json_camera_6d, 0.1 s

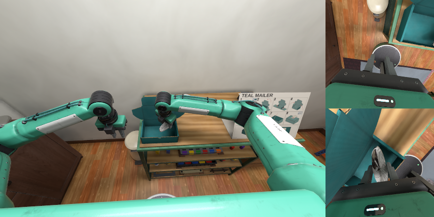R 26 95 657, 12 61 79, 73 48 -48, 41. L -215 128 529, 0 70 71, 100 -3 3, 30. Base. Camera 662, 0 -71 -71
{"right": {"position": [0.026, 0.095, 0.657], "rotation": [0.672, -0.630, 0.389, 0.731, 0.483, -0.481], "gripper": 0.041}, "left": {"position": [-0.215, 0.128, 0.529], "rotation": [-0.039, -0.713, 0.700, 0.999, -0.028, 0.028], "gripper": 0.030}, "base": [0.000, 0.000, 0.000]}

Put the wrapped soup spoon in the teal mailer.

{"right": {"position": [0.027, 0.109, 0.673], "rotation": [0.673, -0.628, 0.391, 0.731, 0.484, -0.481], "gripper": 0.039}, "left": {"position": [-0.216, 0.128, 0.529], "rotation": [-0.040, -0.713, 0.700, 0.999, -0.028, 0.028], "gripper": 0.030}, "base": [0.000, 0.000, 0.000]}
